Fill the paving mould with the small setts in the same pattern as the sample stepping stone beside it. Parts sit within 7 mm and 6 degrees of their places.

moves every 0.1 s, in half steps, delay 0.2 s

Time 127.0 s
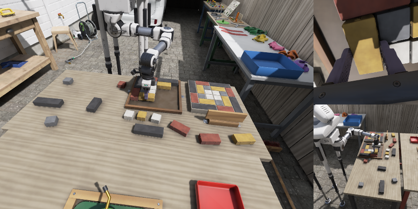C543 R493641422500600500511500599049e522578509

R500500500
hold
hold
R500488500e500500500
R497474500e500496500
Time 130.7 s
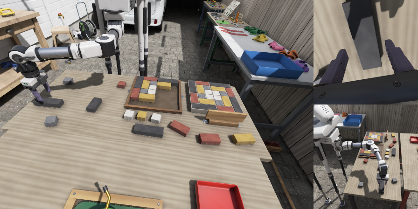C543 R353635405500600500508500600064e438575438

R500502500
R500510500
R500522500
R500534500
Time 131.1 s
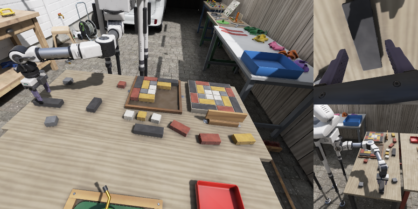C543 R353635405500600500508500600064e438576438

R500540500
R500536500
R500526500
hold
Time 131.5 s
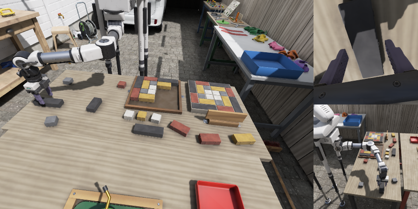C543 R353642405500600500508500600064e438578438

R500504500
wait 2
R500500500500500500460
R500500500500500500460
R500500500500500500460
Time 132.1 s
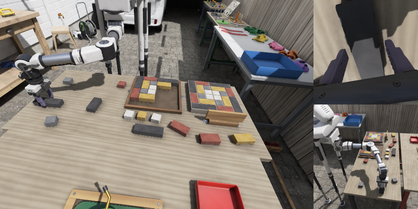C543 R353644405500600500508500600064e438580438

R500500500500500500460
R500500500500500500490
R500500500500500500490
R500492500500500500490
R500476500
R506454500
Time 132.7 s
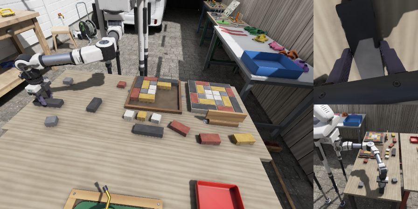C543 R353644405500600500508500600049e438580438

R516432501
R538426501
R569434503
R598456502
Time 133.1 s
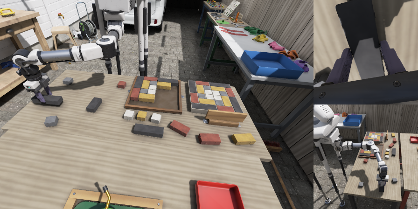C543 R354637405500600500508500600049e440576438

R612474505
R615488505
R617494505
R617498505499502499500
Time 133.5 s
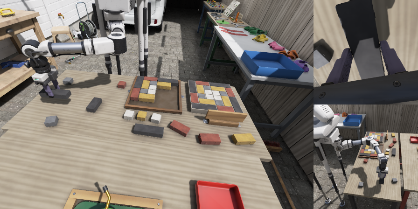C543 R372627406500600500508500600049e456571441

R617498505
R617498505e590504551
R617496505e586506555
R617496505e580510558
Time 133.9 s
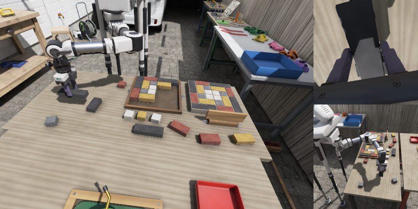C543 R395627406500600499509501600049e477571449

R616496503e575500561
R616498503e568498562
R616498506500502500500e565502565
R616496506e559504568
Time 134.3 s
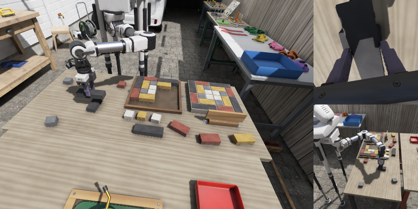C543 R419627407500600499509501600049e493572461

R617496505
R617500505
R617494502
R615498505
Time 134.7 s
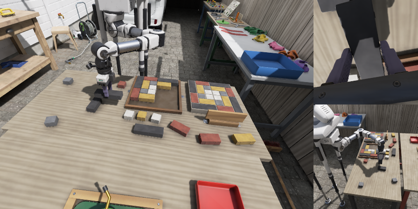C543 R443628408500600500510500600049e506573474

R615500505
R613504503
R608510504
R585518504
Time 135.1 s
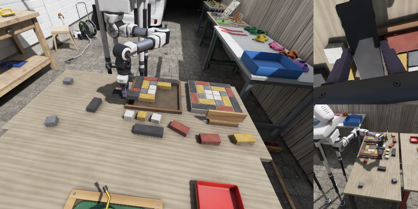C543 R467627408500600500510500600049e514573487

R555522503
R524518501500502500500
R508508500
hold
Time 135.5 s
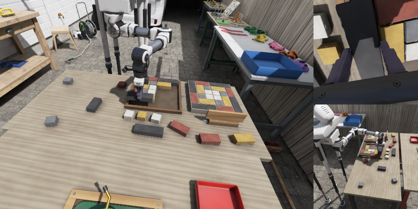C543 R485631409500600500510500600049e517575494

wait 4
R499496501
hold
hold
hold
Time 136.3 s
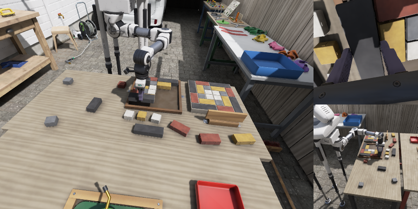C543 R486632409500600500510500599049e518576495

R500504500
R501512499
R501522499
R500526500
R500522503500498500500
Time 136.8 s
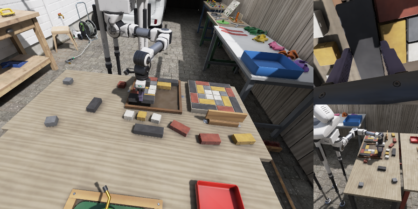C543 R486634409500600500510500599049e518576495

R499514507
R496510507
R494510506
R496508501
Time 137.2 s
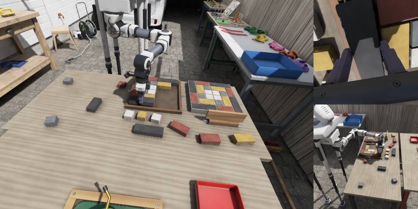C543 R486639410500600500509500600049e518579495

R499508501500500500515
hold
hold
hold
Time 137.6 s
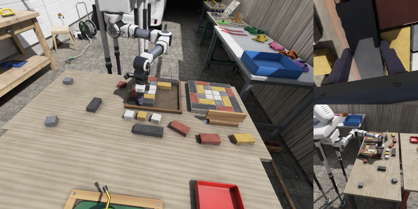C543 R485641410500600500510500600049e518580495

hold
hold
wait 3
R500486500
R499472496
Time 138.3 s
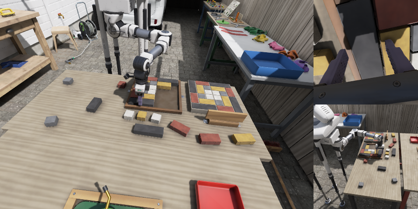C543 R485641410500600500510500600064e518580495

R490464482500502500500
R478468465500506500500
R463478440500508500500
R453488419500510500500
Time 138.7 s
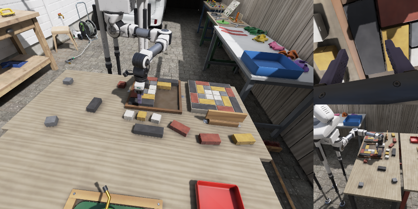C543 R484636409500600500510500600064e517577494

R449496412500512500500
R452502420500512500500
R465506441499508499500
R478510462
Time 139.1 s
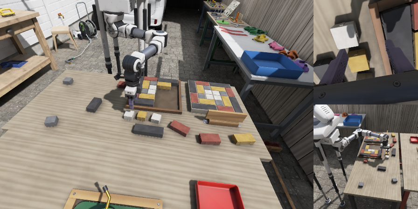C543 R474633392500600501518500598064e509576479

R490508482
hold
hold
hold
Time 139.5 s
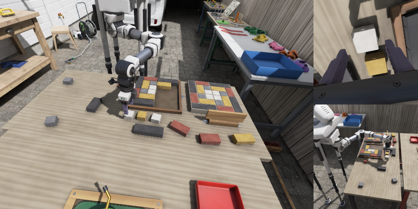C543 R470635386500600500520500598064e503576471

hold
hold
R501500499
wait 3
R500512500500502500500
R499524501
R499536501501500501500
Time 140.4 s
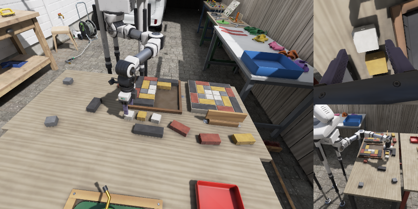C543 R470635385500600500520500598064e503576471

R500540500
R500536500
R500524500
R500512500
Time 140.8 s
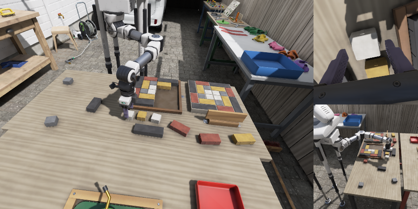C543 R470642385500600500521500598064e503579470

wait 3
R500500500500500500460
R500500500500500500460
R500500500500500500460
hold
hold
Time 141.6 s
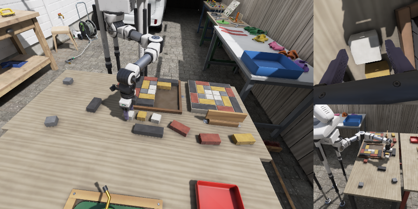C543 R470644385500600500521500598064e503581470

R500500500500500500460
R500500500500500500490
R500500500500500500490
R500492500499500501490
R500478500
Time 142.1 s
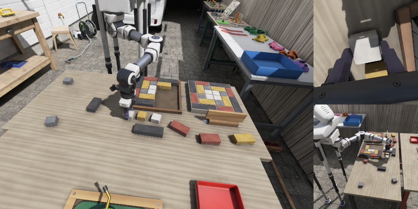C543 R470644385500600500521500598049e503581470

R504456504
R509436511
R523430531
R541438556500498500500e538474553
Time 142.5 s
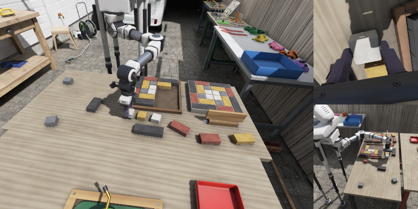C543 R471639386499600500521500598049e504579471

R561458578501496499500e550486575
R567476589500496500500
R570488592500496500500
R570496595501494501500
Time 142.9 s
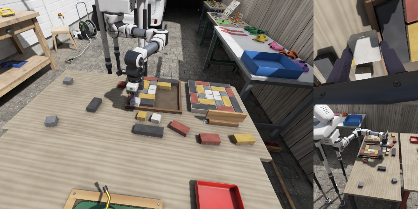C543 R480628398500600500519500598049e511574481

R571500593
R571500593500494500500
R571500593
R570500595500494500500
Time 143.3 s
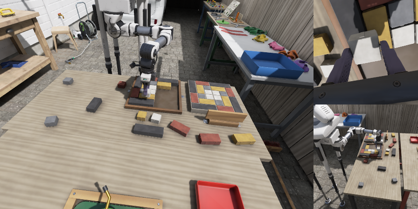C543 R494627417499600500516500599049e520573502

R568506591
R565512585501496499500
R551518568501496499500
R532522545
